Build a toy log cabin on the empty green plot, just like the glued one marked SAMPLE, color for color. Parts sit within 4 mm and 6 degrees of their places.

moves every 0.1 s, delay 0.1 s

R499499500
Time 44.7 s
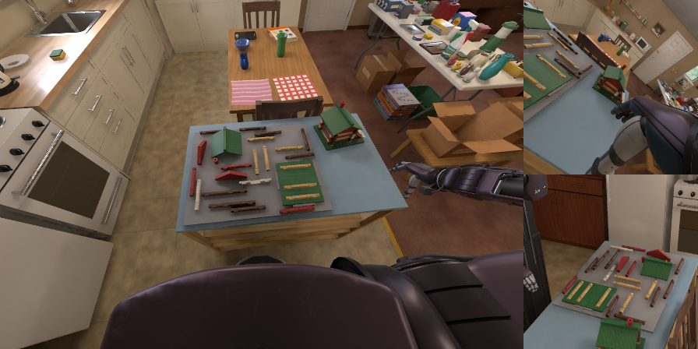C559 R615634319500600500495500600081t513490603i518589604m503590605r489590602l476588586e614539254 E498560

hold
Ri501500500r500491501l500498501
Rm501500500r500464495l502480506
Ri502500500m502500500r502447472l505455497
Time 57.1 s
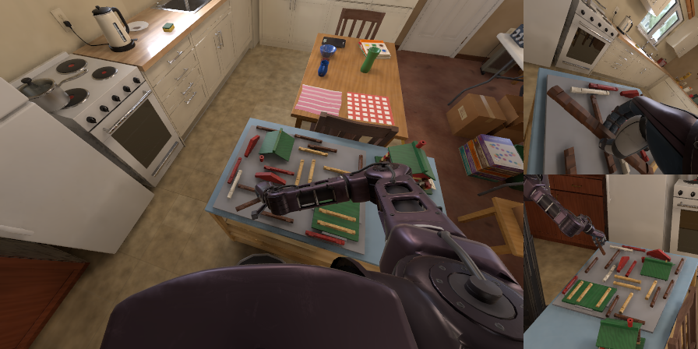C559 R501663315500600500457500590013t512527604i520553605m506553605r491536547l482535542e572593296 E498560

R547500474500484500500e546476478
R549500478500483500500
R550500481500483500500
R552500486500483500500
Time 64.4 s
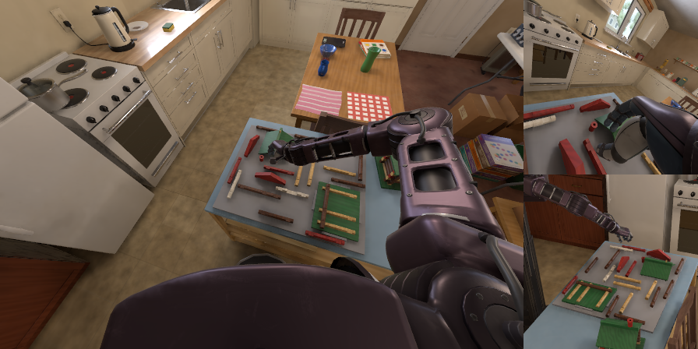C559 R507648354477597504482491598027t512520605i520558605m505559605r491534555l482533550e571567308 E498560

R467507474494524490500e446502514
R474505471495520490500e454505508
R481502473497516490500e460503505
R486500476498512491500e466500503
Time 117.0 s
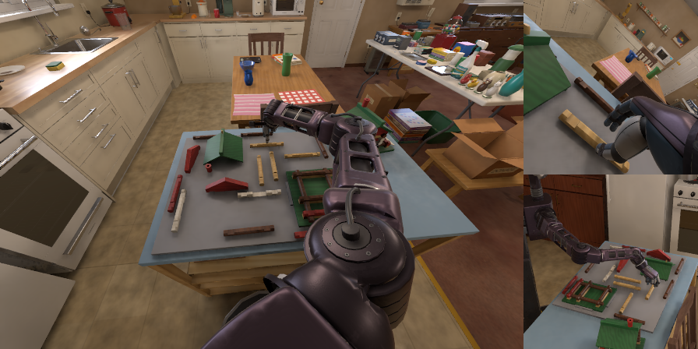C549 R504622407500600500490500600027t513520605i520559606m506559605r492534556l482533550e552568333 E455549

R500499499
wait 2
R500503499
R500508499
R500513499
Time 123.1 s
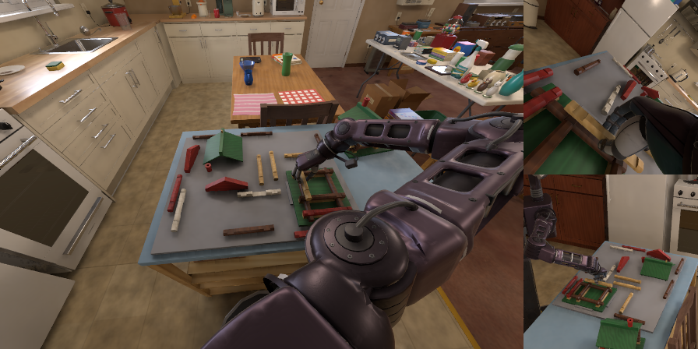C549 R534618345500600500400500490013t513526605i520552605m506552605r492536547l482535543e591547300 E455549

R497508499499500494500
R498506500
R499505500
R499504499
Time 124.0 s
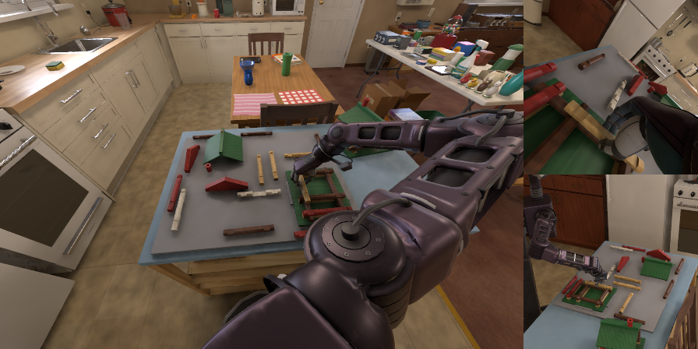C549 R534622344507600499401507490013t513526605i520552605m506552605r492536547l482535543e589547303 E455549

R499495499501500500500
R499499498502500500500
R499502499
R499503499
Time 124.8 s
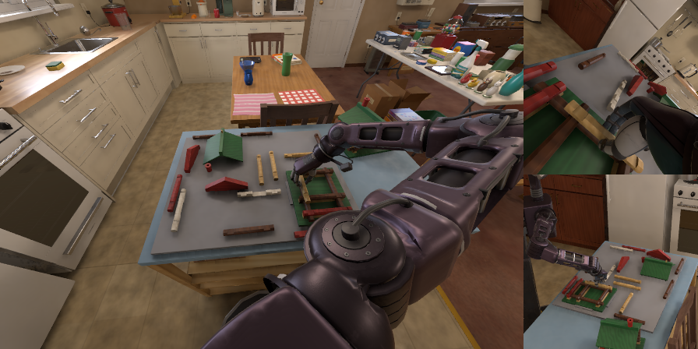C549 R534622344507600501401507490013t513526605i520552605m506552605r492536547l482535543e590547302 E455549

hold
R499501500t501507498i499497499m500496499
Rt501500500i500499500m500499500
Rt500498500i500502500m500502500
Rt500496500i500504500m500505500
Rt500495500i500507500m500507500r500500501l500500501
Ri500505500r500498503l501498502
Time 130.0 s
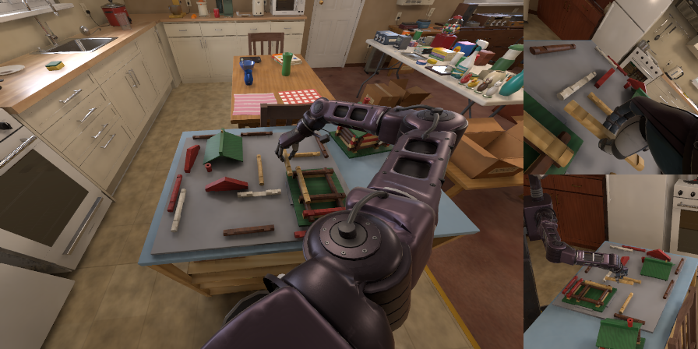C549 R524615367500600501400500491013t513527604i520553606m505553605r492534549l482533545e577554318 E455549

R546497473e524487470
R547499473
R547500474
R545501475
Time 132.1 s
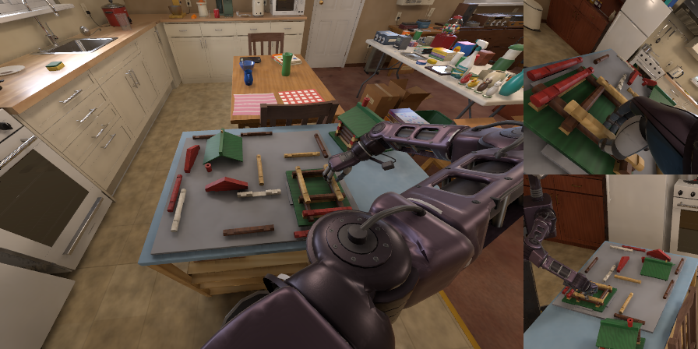C549 R562623347498600498400498492013t513527604i520553606m505553605r491535547l482535543e593548295 E455549

R499500500
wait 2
Rt501507498i499496499m500497499
Rt499500500i500499500m500499500
Rt500498500i500502500m500502500
Rt500496500i500504500m500504500
Rt500495500i500507500m500506500r500500501l500500501
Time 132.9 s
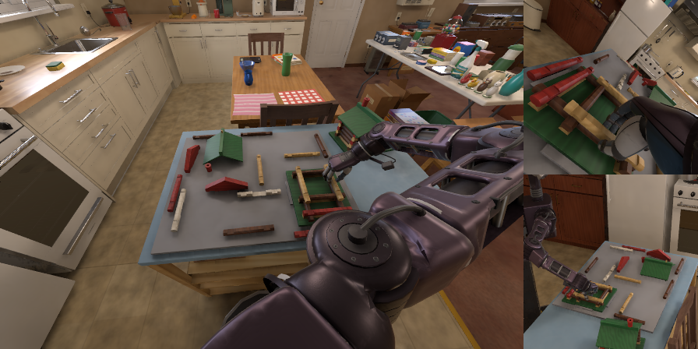C549 R562623347498600498400498492017t513525605i520554606m505554605r491535547l482535543e593548296 E455549

Ri500505500m500504500r500499505l500500503
Ri500502500r500499504l500499503
Rl501498504
R499495500r500498503l500499503
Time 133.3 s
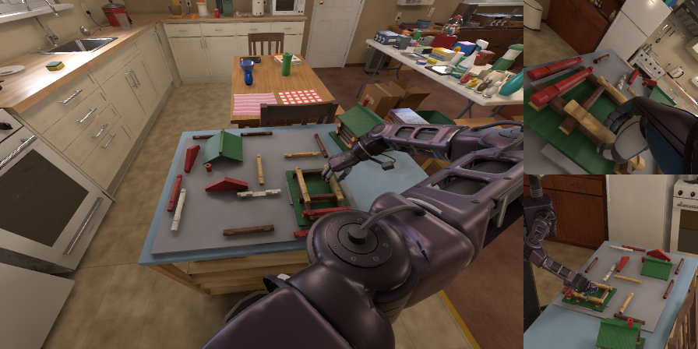C549 R562623347498600498400498492026t512520605i520559606m505559605r491534551l481534546e593548296 E455549

R499487500l500500501
R494481505500501500500r500499502l500500501
R485479516500503500500r500500501l501500501
R477483526500508501500t500501500i500498500m500499500r500501501
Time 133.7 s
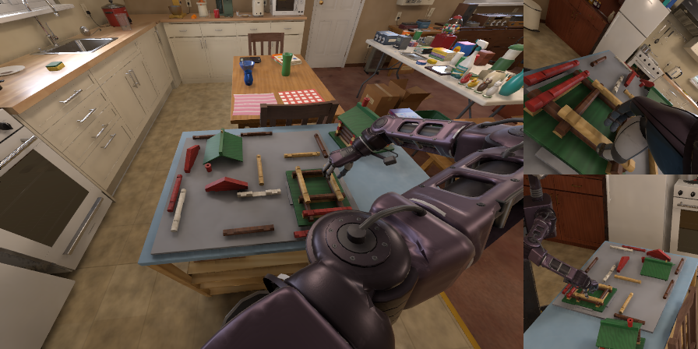C549 R560617349498600498400498493027t512520605i520559606m505559605r491533553l482534548e593546295 E455549

R473490531500514502500l500500501
R473495532501518502500m500499500r500501501
R474497531501519502500
R475499530501519502500r500500501
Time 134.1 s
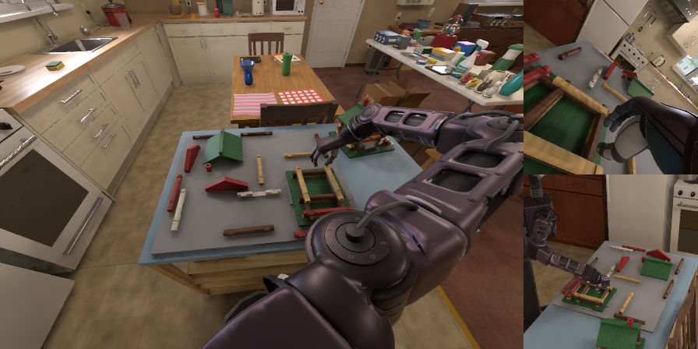C549 R550613361496600499401496513024t512521605i520557606m505558605r491534555l482534549e591547301 E455549

R475500529502519502500
R475500528502519502500
R475499528502519503500
R475499529502519502500
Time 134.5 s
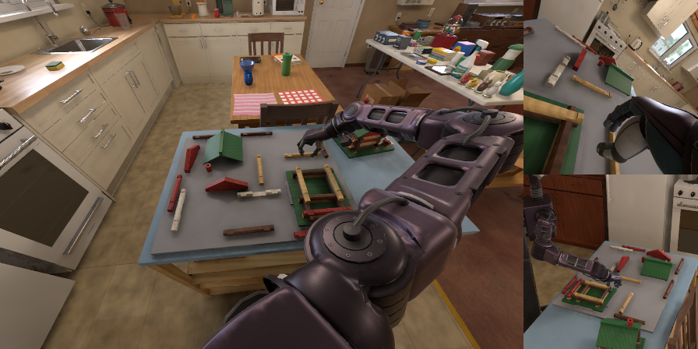C549 R540613373492600501408493538024t512521605i520557606m505558605r491533555l482533549e587549307 E455549

R475500529502519502500
R475500529502519502500
R475500529502519501500
R474499529503519501500
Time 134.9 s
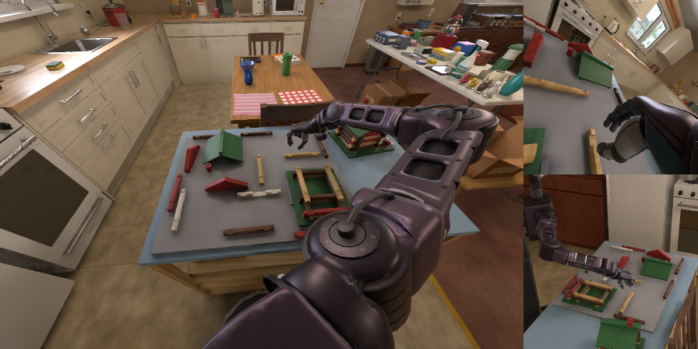C549 R530613386490599505422489561024t512521605i520557606m505558605r491533555l482533549e582551313 E455549

R475500528503519501500
R475500528503519501500
R475500528503519501500
R474499529503519501500
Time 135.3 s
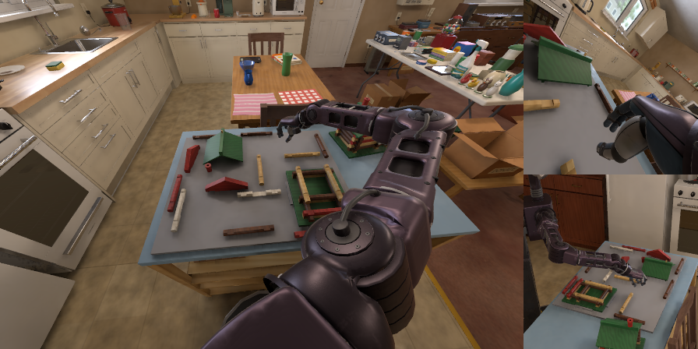C549 R520614398491599510441486579024t512521605i520557606m505558605r491533555l482533549e575556320 E455549

R475499529503520501500
R475499529503520500500
R475499529503520500500
R475500529503519500500
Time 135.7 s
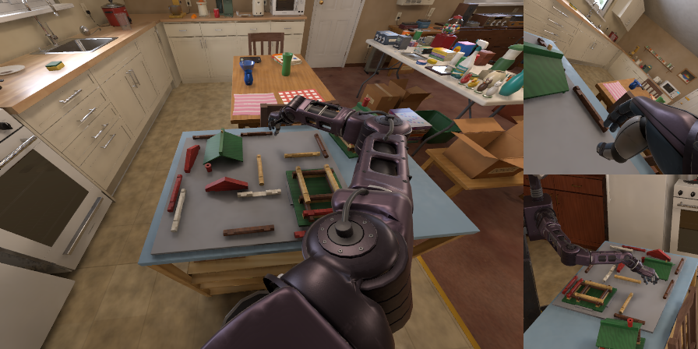C549 R510613410493599515465483592024t512521605i520557606m505558605r491533555l482533549e564563328 E455549

R474503530503519499500
R474507530503517499500
R475513529503513499500
R481516522502508499500
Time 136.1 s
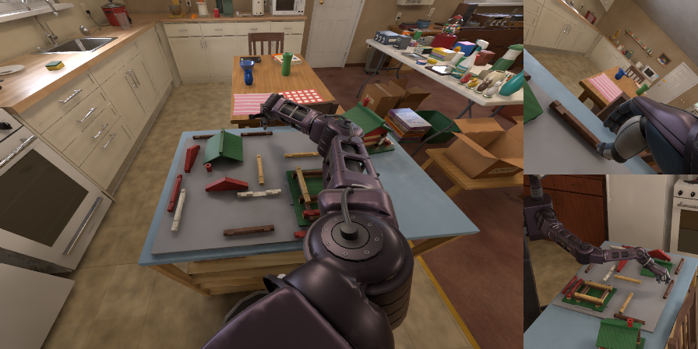C549 R500616422497598519488481597024t512521605i520557606m505558605r491533555l482533549e546570335 E455549

R489516511502504499500
R497511504
R500505500
R500501499
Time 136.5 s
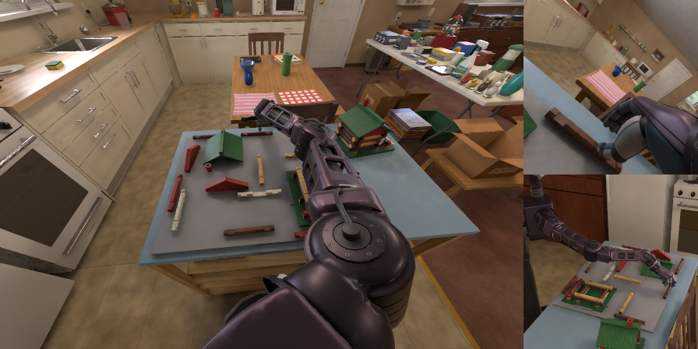C549 R496622427498598521494479598024t512521605i520557606m505558605r491533555l482533549e532574337 E455549

hold
hold
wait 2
R501498498
hold
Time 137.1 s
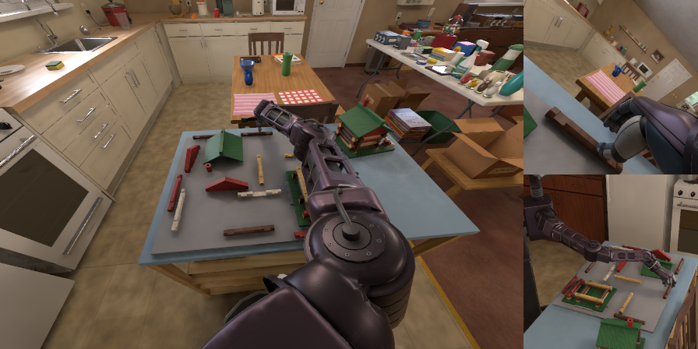C549 R496622427499598521493479598024t512521605i520557606m505558605r491533555l482533549e532574337 E455549

R501498498
hold
hold
hold
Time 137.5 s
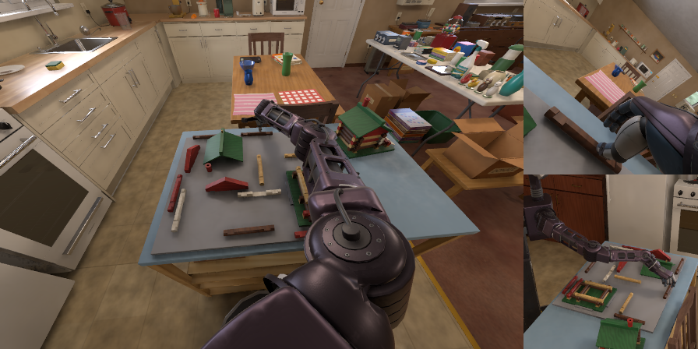C549 R496622427499598521493479598024t512521605i520557606m505558605r491533555l482533549e532574337 E455549

R500503498
R500508498500499500500
R500513498
R500515498
R500514498
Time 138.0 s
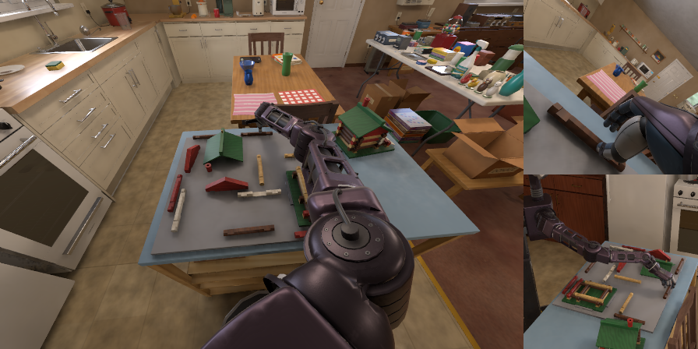C549 R496625427498598521492479597024t512521605i520557606m505558605r491533555l482533549e532576336 E455549

R500510498
R500506498
hold
hold
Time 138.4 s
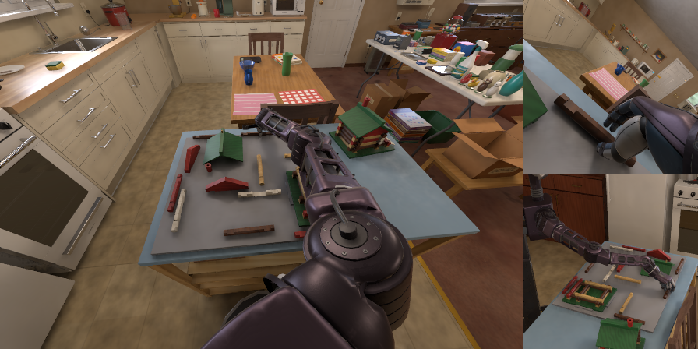C549 R496630427498598521492479597024t512521605i520557606m505558605r491533555l482533549e530578336 E455549

Rt500505500i500493500m500495500l501499501
hold
Rt500505500i500493499m500495500
Rt500501500i500497499m500495500
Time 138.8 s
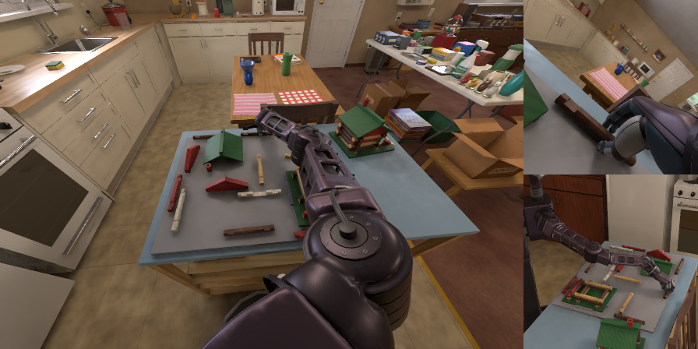C549 R496630427499598521492479597017t512524605i520553606m505554605r492533556l482533550e530578336 E455549

Rt500504499i499495499m500499500
Rt501510497i499494498m500497498r500501498l500500498
Rt502515495i498492497m499496497r500500497
Rm499495497l501500498
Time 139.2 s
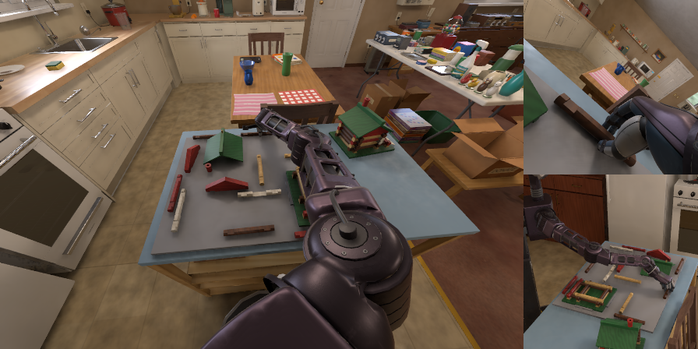C549 R496630427499598521493479597015t513525605i520551606m506552605r492534555l482533550e530578336 E455549

R500497498t501514496i499491497r500500498l501500498
R500490498r500500498e504493502
R501482498r500500498l500500498
R506472497
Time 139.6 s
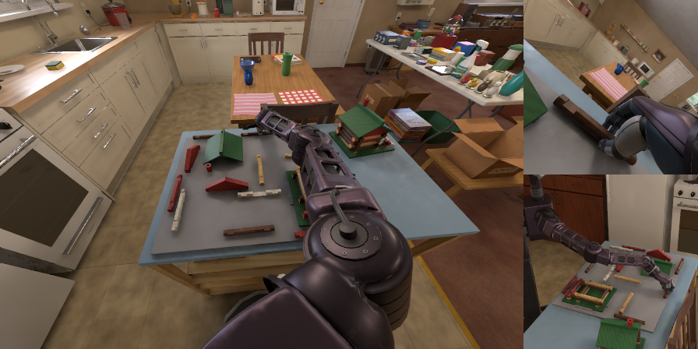C549 R497629427499598521492479597013t512526604i521551606m505552604r492534552l483533547e531577336 E455549

R514467494r500500498l500500498
R528470489499499500500
R540479484t503514496r500500498l500501498
R547489478
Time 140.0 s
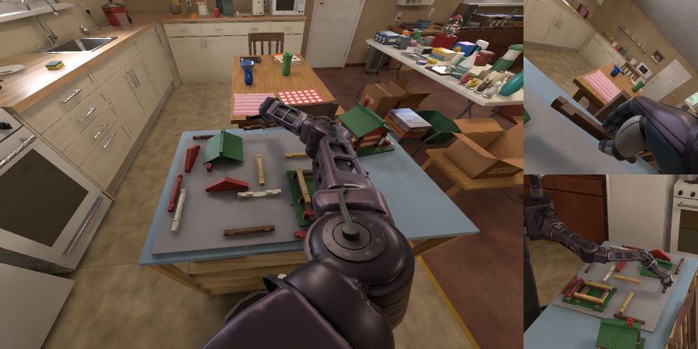C549 R502618425499598521492479597013t512525604i521550605m505552604r492533550l482533545e541572336 E455549

R546496473
R542499466r500501499l500501499
R537499460
R533499456
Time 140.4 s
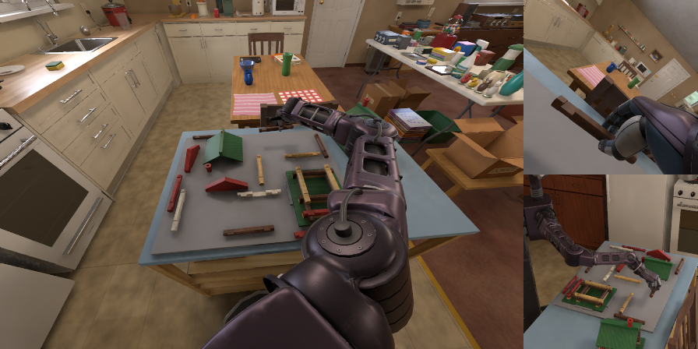C549 R520615415499598521492479597013t512525604i521550605m505552604r492534548l482534544e562565328 E455549

R530500453
R526500452m500495499r500501499l500501500
R525501451e528470470
R523501451499499501500
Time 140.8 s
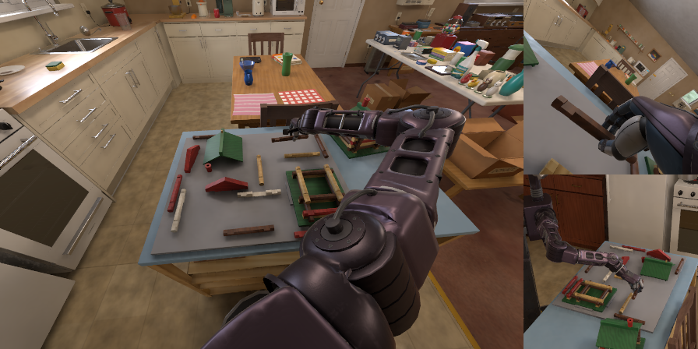C549 R533614397499598521492479597013t512525604i521550605m505552605r492534548l482535543e578552317 E455549

R522501450
R522500450m500495498r499501500
R521500451
R519501456
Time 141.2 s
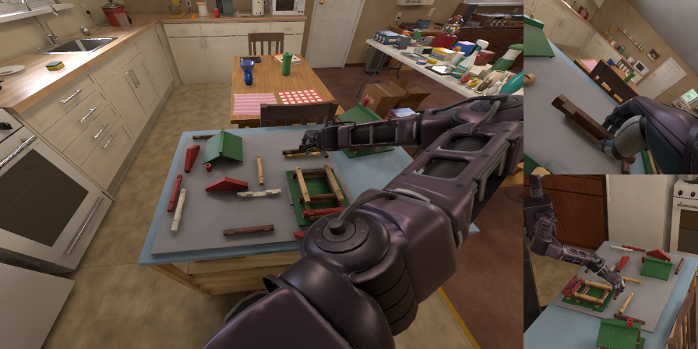C549 R543614377498598521491479597013t512525604i521550605m505552605r492535547l482535543e587541304 E455549

R516502462
R512503472
R507503482
R503503491
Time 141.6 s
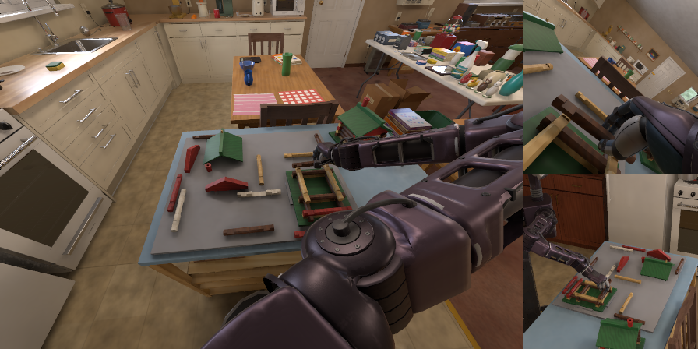C549 R550615361498598521491479597013t512525604i521550605m505552605r491536547l481535543e593536293 E455549

R500501497
hold
hold
Rt503515495i498491497
hold
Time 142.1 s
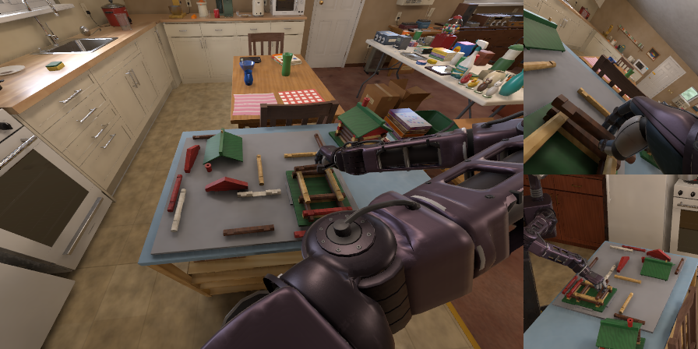C549 R551616359498598520491480597013t512525604i521550605m505552605r491536547l481535543e593536291 E455549

R498500501
R498501501
hold
hold
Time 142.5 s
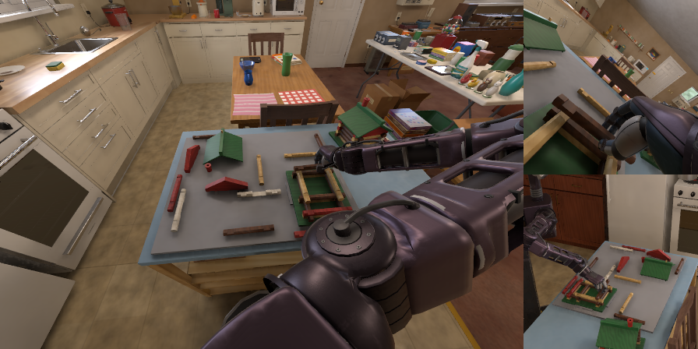C549 R551616359498598520491480597013t512526604i521551606m505552605r491536547l481535543e593536291 E455549

R499499500
hold
R499500500
R500503500499502500500
R500506501499503501500
R500507501
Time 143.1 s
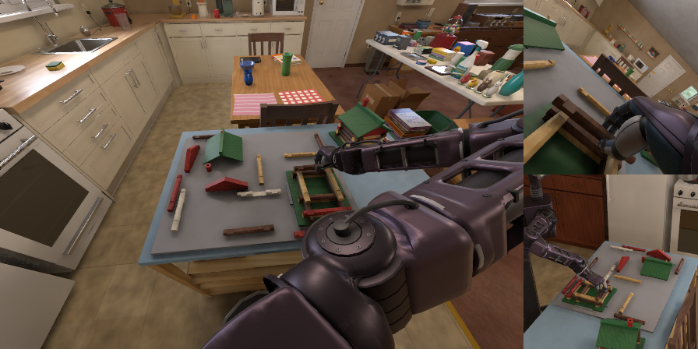C549 R551617360498598520493480598013t512526604i521551606m505552605r491536547l481535543e593537292 E455549

R499507500500501500500
R499505499
R498504499500501500500
hold
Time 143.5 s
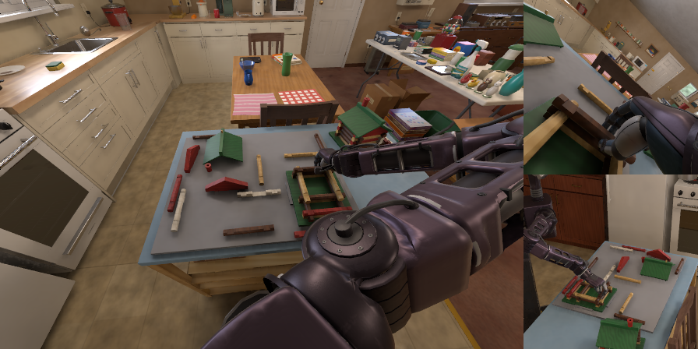C549 R551619360498598519494480598013t512526604i521551606m505552605r491536547l481535543e593539293 E455549

hold
hold
R499497500
R499495500
R499496500501501498500
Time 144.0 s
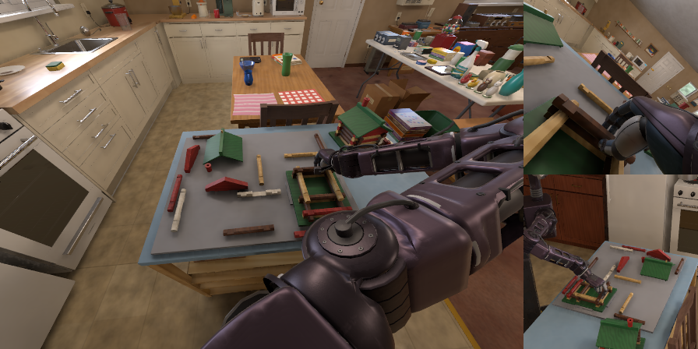C549 R551619360497598519495480598013t512526604i521551606m505552605r491536547l481535543e593539293 E455549

R498499500502502497500
R498501500502502498500
R498503500501501499500
R499504499
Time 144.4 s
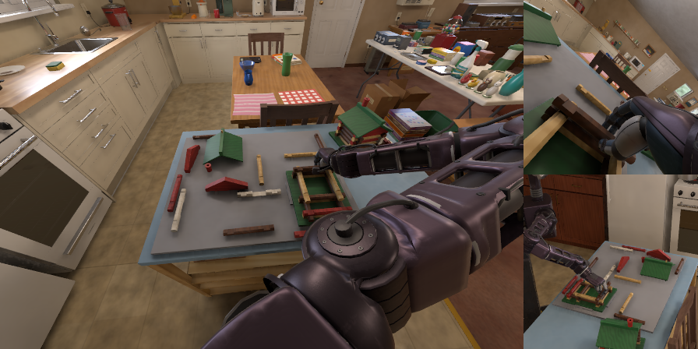C549 R551619360500598521496479598013t512526604i521551606m505552605r491536547l481535543e593539294 E455549

R499504499
hold
hold
Rt504514495i497490497
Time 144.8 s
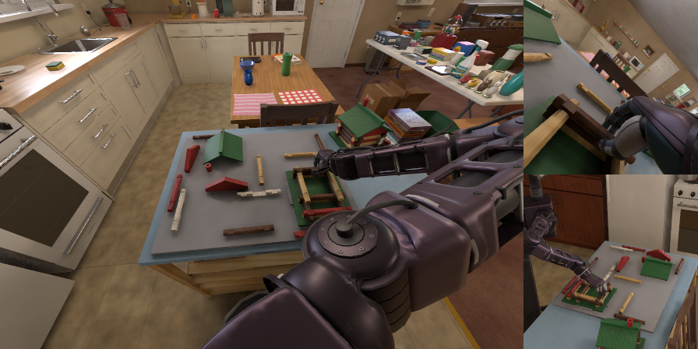C549 R551620360501598522496478598013t513526604i520551606m505552605r491536547l481535543e593540294 E455549

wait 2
R499500500t502507499i500495499m500497499
Rt500500501i501500500m500500501
Rt500498500i501502500m500502500
Rt500497500i500504500m500504500
Rt500495499i500508499m500506499r500500501l500500501
Rr500499504l501497503
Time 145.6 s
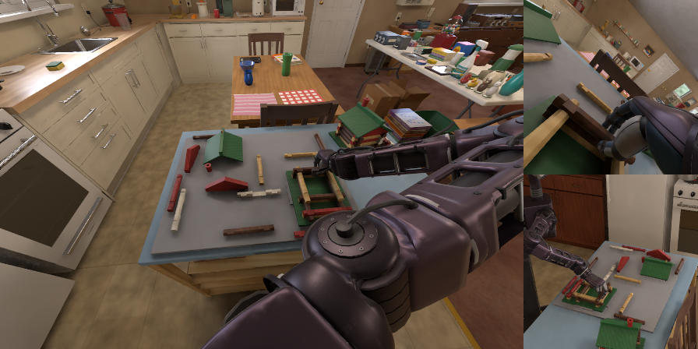C549 R551620360501598522496478598018t512523605i521553606m505554605r491536547l481535543e593540294 E455549

Rt500498500i499504500r500499503l500499503
Rr500499505l501499504
R499495500i500499500r500499504
R499486500r500499504l501499502
